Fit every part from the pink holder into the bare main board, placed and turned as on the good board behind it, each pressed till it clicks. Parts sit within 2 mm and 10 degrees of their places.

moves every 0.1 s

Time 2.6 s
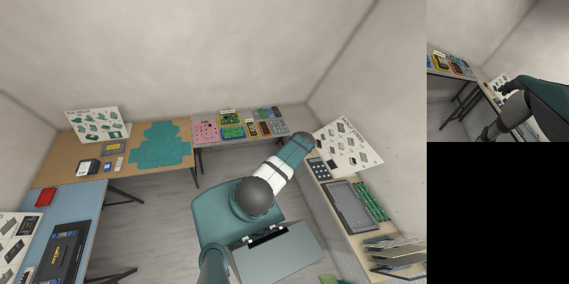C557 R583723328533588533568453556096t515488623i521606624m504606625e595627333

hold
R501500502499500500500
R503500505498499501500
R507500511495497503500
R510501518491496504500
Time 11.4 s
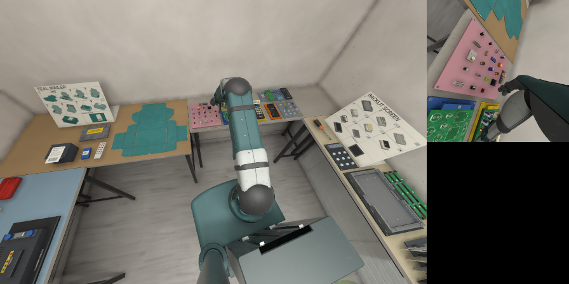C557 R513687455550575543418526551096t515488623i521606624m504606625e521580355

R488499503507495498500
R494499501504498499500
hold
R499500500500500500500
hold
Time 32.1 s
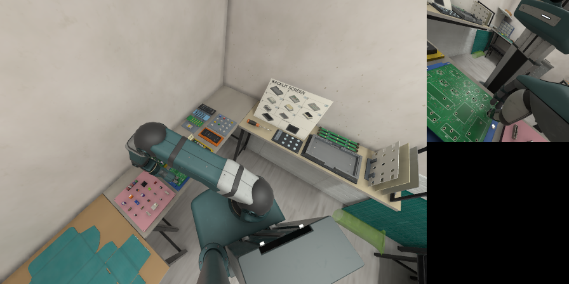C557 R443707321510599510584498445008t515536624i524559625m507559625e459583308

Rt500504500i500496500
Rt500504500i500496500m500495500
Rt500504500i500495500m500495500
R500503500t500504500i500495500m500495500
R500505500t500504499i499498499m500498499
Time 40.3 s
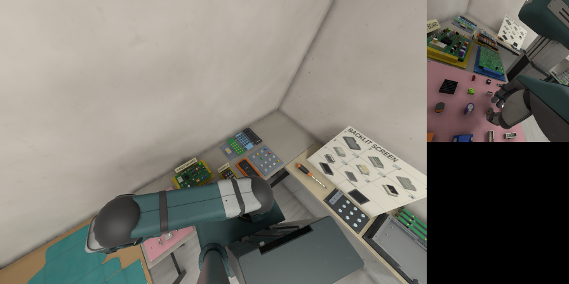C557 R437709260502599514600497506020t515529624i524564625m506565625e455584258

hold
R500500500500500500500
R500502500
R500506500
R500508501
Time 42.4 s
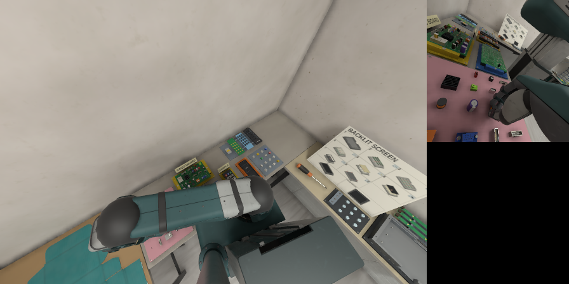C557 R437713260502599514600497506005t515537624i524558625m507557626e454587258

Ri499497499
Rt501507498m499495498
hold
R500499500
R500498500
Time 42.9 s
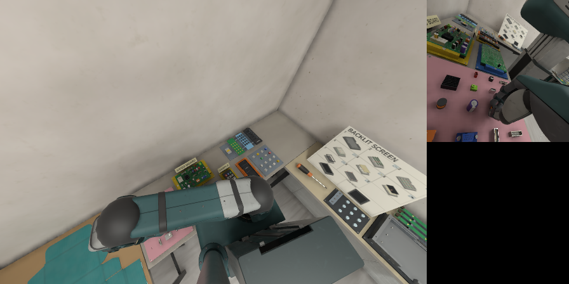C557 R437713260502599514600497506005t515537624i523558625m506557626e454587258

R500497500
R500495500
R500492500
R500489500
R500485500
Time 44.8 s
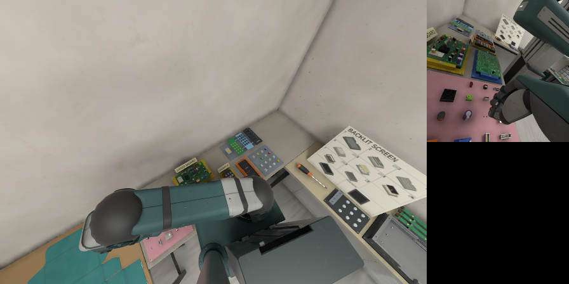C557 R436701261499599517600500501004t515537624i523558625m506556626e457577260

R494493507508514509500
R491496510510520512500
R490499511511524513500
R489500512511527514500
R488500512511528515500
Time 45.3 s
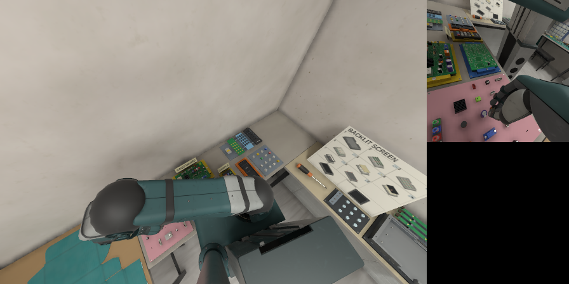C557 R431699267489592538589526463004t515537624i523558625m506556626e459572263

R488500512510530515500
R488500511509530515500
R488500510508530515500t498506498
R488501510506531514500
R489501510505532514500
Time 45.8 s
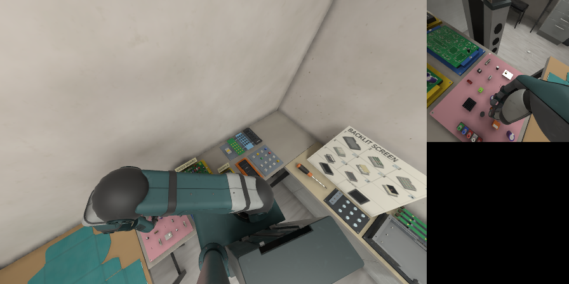C557 R424699273493582557547553429005t514537624i523557625m506556626e460569268

R488500510504532513500
R488499509503532513500
R489500508502532513500
R489500508501532513500
R489499508499532513500
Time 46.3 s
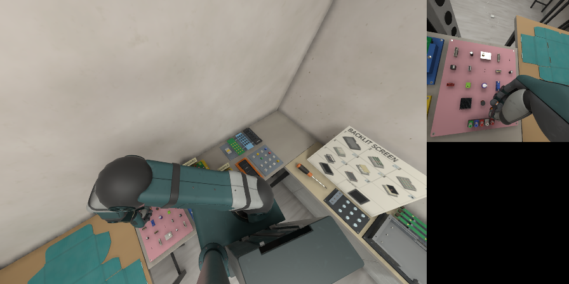C557 R419699278510580559487560421005t514537624i523557625m506556626e462566273

R489499507498532513500
R489499507497532513500
R489499506496532513500
R489498506495532513500
R490499506493531513500t500507498i500497499
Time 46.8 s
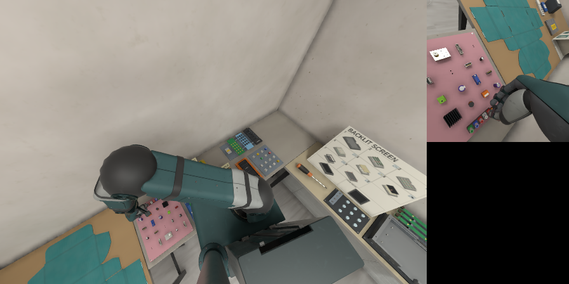C557 R413699281522588543432545443005t514537624i523557625m506556626e463563277

R490499507492531513500
R490499507491531513500
R491499507490530514500
R491499508489529514500
R491499508488529514500
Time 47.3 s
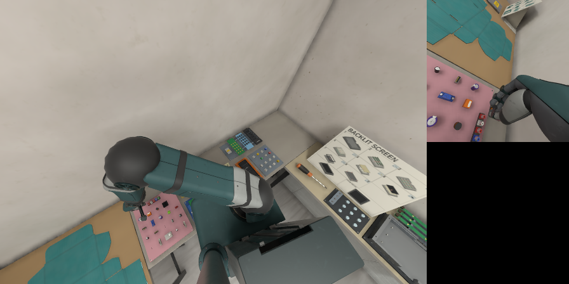C557 R408699284515598515403518485004t514537624i524557625m506556626e464562281

R492499508487528513500
R493500509487526513500
R494500508488522512500
R495500506490517510500
R497501505493511506500
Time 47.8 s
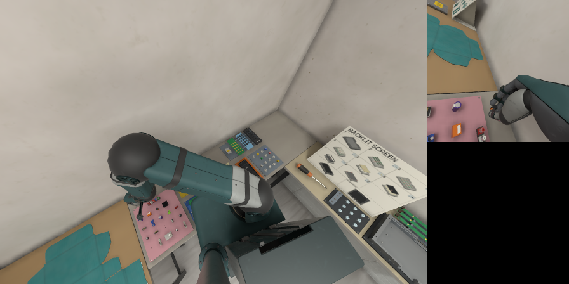C557 R404699286496599491403498524004t514537624i524557625m506556626e463564285

R498500503496507504500
R499500502498503502500t501507498
hold
R501500500500500500500
hold
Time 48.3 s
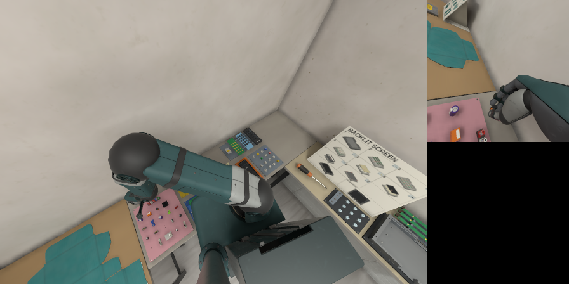C557 R403699287493599488404497528004t515537624i524557625m506556626e463565285

B499500499
B492500492
B478500480
B462501466
R501499499 B450502456
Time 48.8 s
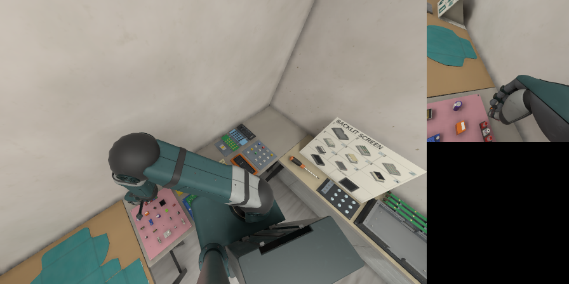C557 R403699287493599488404497528004t515537624i524557625m506556626e462565286

B443502449
B443502449
B447502452
B456502459
B469501471
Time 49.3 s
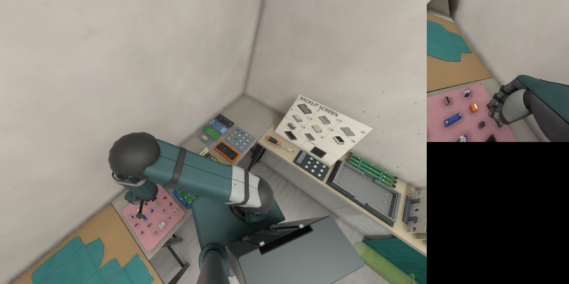C557 R403699287493599489404497528004t515537624i524557625m506556626e462565287

R500500501 B485500487
R499500500 B493500495
B489500490
B478501480
R502499498 B468501471
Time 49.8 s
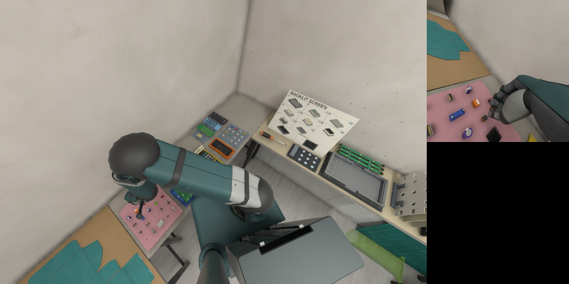C557 R403699287493599488404497528004t515537624i524557625m506556626e462565286

B459501465
R500500501 B451502458
B444503451
B438503447
B434503444
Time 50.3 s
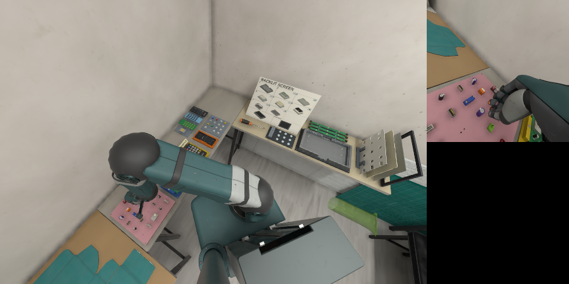C557 R403699287493599488404497528004t515537624i524557625m506556626e463565285

R500500500 B431504440
B431504439
B431504440
B433504443
R500500501 B436504445
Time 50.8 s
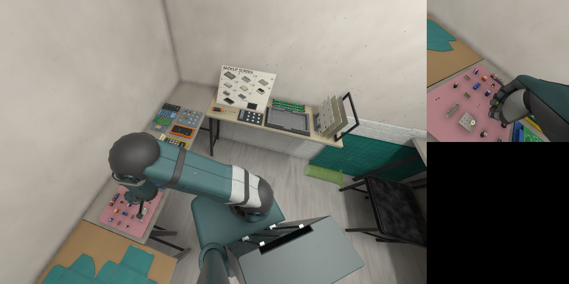C557 R403699287493599488404497528004t515537624i524557625m506556626e461565287

B441503450
B447503456
B455502462
B464502469
R499500500 B473501478
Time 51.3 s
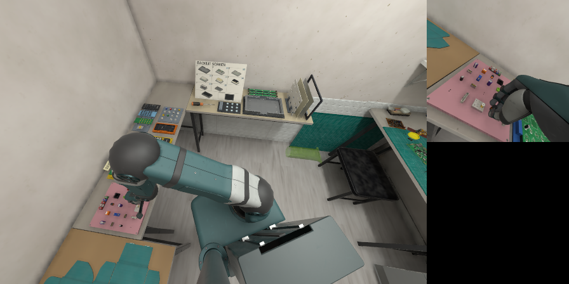C557 R403699287493599489404497528004t515537624i524557625m506556626e463565286

B483501487
R500500499 B493501495
hold
hold
hold
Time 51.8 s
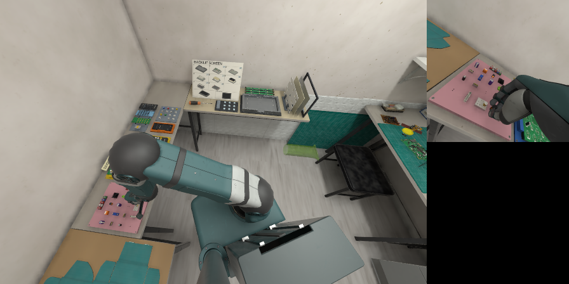C557 R403699287493599488404497528004t515537624i524557625m506556626e463565285

hold
R500500500
hold
hold
hold
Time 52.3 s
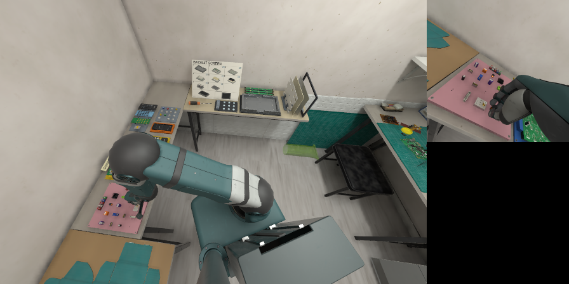C557 R403699287493599488404497528004t515537624i524557625m506556626e463565285

R499500505500501500500 B500500500
R497500512500503500500
R495500522500505500500
R494499533500507500500
R493500545500509500500
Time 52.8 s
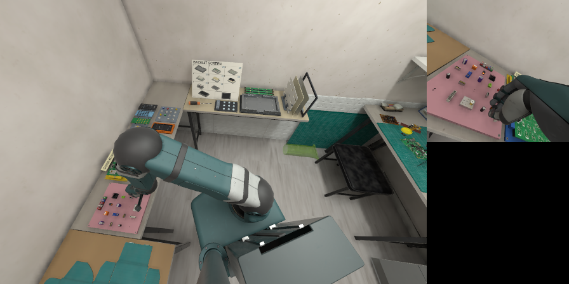C557 R401699298492599489407497536004t515537624i524557625m506556626e463565290

R493500556500512500500
R495500563500513500500
R498499564500513500500
R502500559500511500500
R504502551500510500500
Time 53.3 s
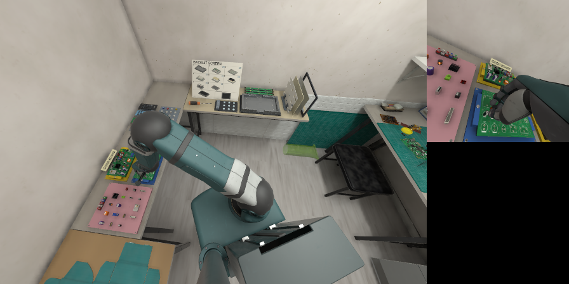C557 R399699328490599489417498555004t515537624i524557625m506556626e465569304

R504507539500507500500
R503513528501505500500
R503518515
R502519507
R501516502
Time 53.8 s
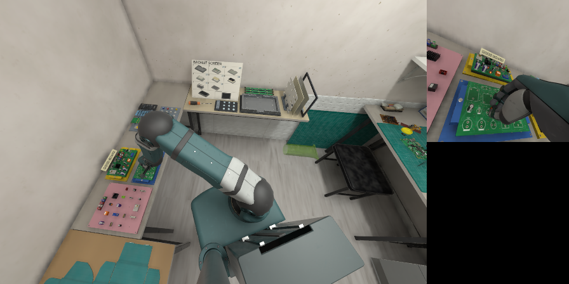C557 R400706338490599490420498560004t515537624i524557625m506556626e464576312

R501511501
R501506500
R500502500500501501500t501506498i499496498
hold
R500500500500500500500
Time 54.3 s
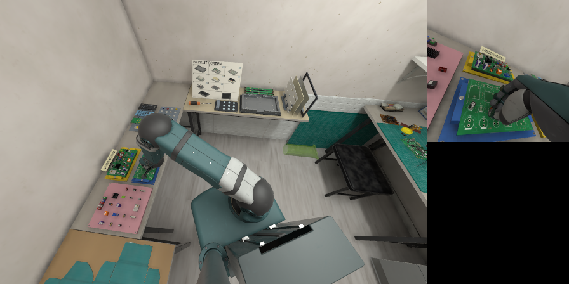C557 R400709338489599490420497561004t515537624i524556625m506556626e463578312

hold
Rt501505499i499499500m500497498
hold
R500501500
R500502500t500505499
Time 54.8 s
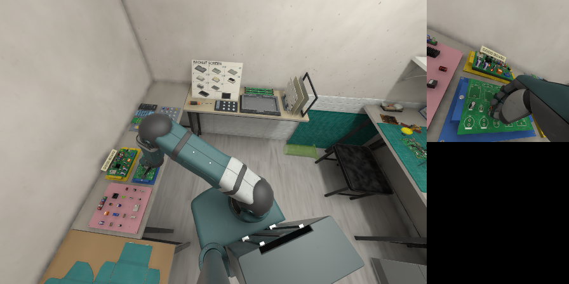C557 R400710338489599490420497560005t516537625i523558625m506556625e463579312

R500503500
R500502500
R500502500
Rt499505498i500496499
Rt499506498
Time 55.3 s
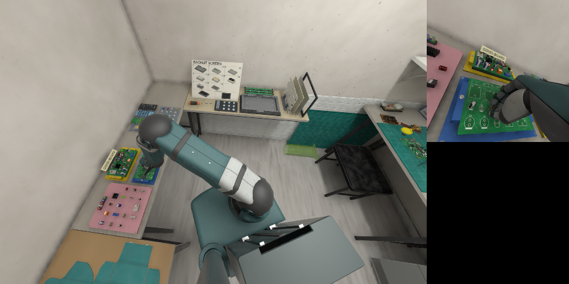C557 R400710338489599490420497560005t516537625i523557625m506555625e463579313

Rt499507498
R501502500
R501501500i499497499
R500499500
R500497500
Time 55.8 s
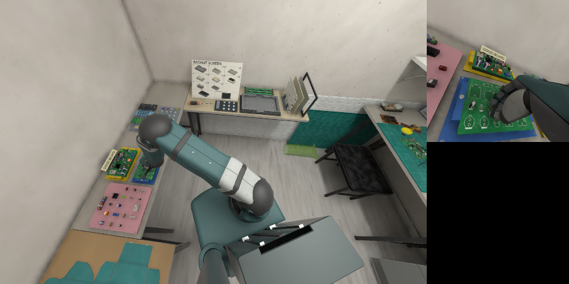C557 R400710338489599490420497560004t515537625i524557625m506556625e463579312

R500497499
R499498499
R499501499
R500504500
R500504500
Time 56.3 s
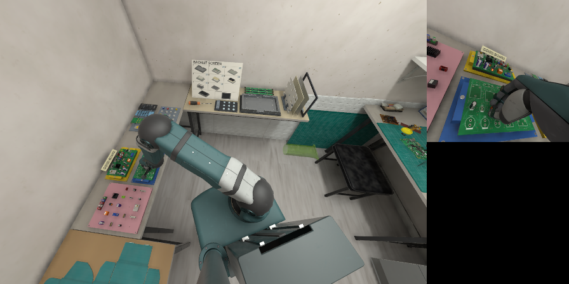C557 R400710338489599490420497560004t515537625i524557625m506556625e463579312

hold
hold
R500500500
R501498500
R501498501
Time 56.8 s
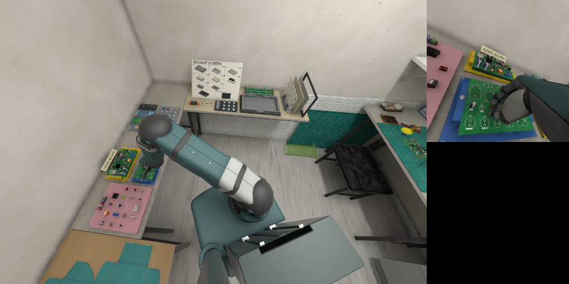C557 R400710338489599490420497560004t515537625i524557625m506556625e463579312

R502499502
R501502502
R501503501
hold
R501502500
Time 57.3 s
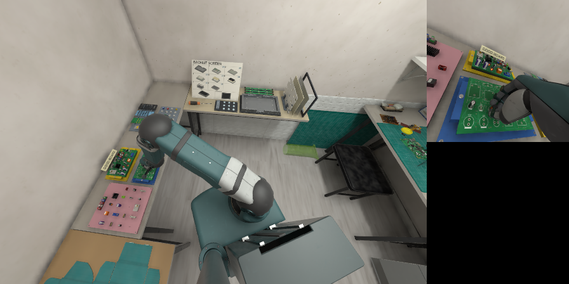C557 R400710338489599491420497560004t515537625i524557625m506556625e463579313

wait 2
R500500500
R500499500
R499499500
R498499499
R498501499
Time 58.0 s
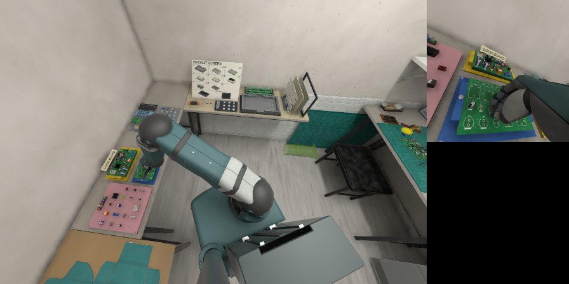C557 R400710338489599490420497560004t515537625i524557625m506556625e463579313

R499503500
hold
hold
R500500500t499507498m501498500
R501499500
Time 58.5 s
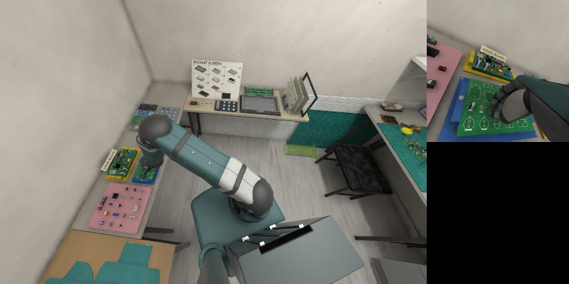C557 R399710338489599490420497560004t515537625i524557625m506556625e463579313

R502499500
R503500499
R502501499
R501503500
hold
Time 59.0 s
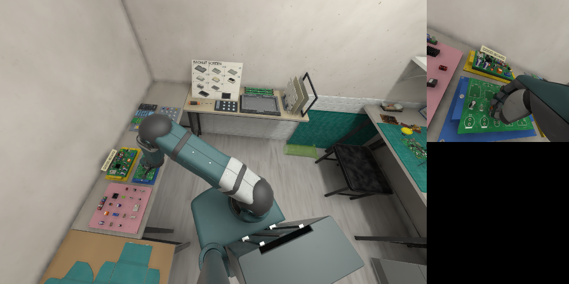C557 R400710338489599490420497560004t514538624i524557625m507557626e463579313

hold
R501501500
R501499500
R500499499m499496498
hold
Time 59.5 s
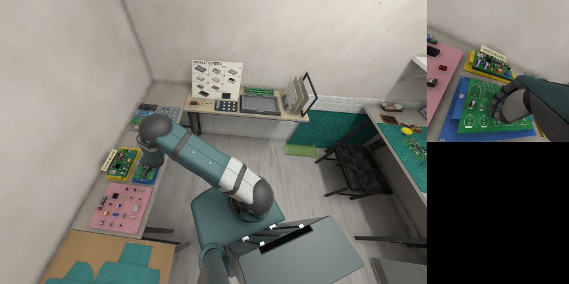C557 R400710338489599490420497560004t514538624i524557625m507557626e463579312

R499501499
R500503500
R500503500
hold
hold
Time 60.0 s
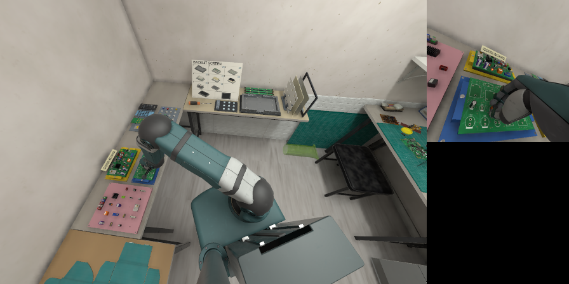C557 R400711338489599490420497560004t514538624i524557625m506556625e462579313

R500500500t501507498
R500499500
R500499501
R499500502
R499501502
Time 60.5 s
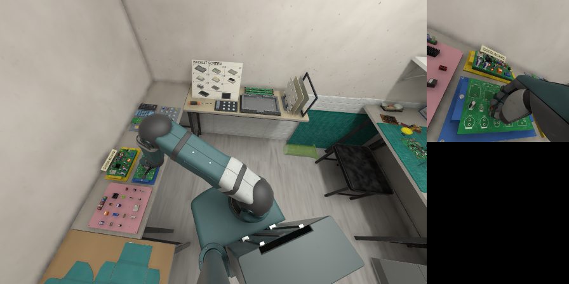C557 R400710338489599490420497560004t514538624i524557625m506556625e463579313

R500503501
R500502501
hold
hold
Rt501505498m500498499
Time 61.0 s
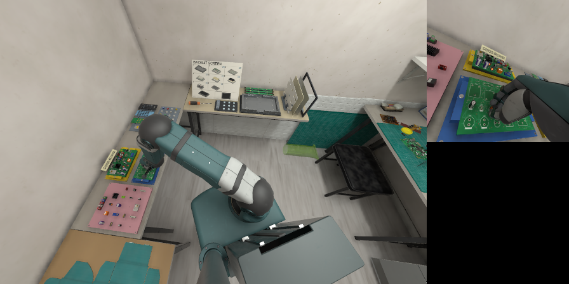C557 R400711339489599490420497560004t514537625i524557625m506556625e463580313

Rt500502500i500499500m500499500
Rt500499500i500501500m500501500
Rt500497500i500504500m500504500
Rt500496500i500506500m500506500
Rt500494499i500507500m500507500
